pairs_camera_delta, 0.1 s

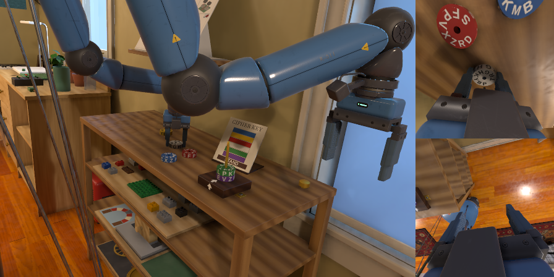R 267 43 563, -8 95 31, 63 29 -72, 94. L -119 15 1165, -8 88 47, -100 -6 -6, 51. Base. Camera 399, 8 -95 -31

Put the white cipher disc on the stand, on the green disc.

R: position x=+0 y=+0 z=+0 | L: position x=+1 y=-4 z=-3 grip=-10 | base forward=+0 left=+0 turn_left=+0.0
